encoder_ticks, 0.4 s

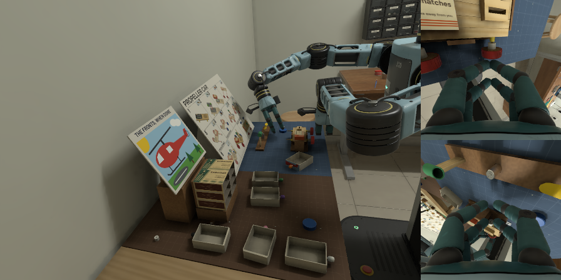R joints 97 13 -110 58 -36 81 -62, 497 9 50, -41 47 -79, 0 -86 -51, 7, tips 19 -12 131, 19 11 131, -19 12 131, -19 -12 131. L joints 83 49 -88 134 -93 61 -5, 328 15 41, 0 -50 -87, 1 -87 50, 0, tips 19 5 131, 19 -9 131, -19 -6 132, -19 7 132. Torso joints 565. Base. Camera 405 947 450, 35 -84 -41, -94 -32 -14
3151,2199,802,2703,1642,2966,1337,7,19,-12,131,19,11,131,-19,12,131,-19,-12,131,2990,2605,1052,3576,988,2747,1991,0,19,5,131,19,-9,131,-19,-6,132,-19,7,132,565,0,0,2048

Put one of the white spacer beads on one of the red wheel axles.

3136,2198,794,2711,1635,2952,1349,7,19,-12,130,19,11,131,-19,8,130,-19,-9,130,2990,2606,1052,3576,988,2747,1990,0,19,1,129,19,-4,129,-19,1,129,-19,0,129,565,0,0,2048
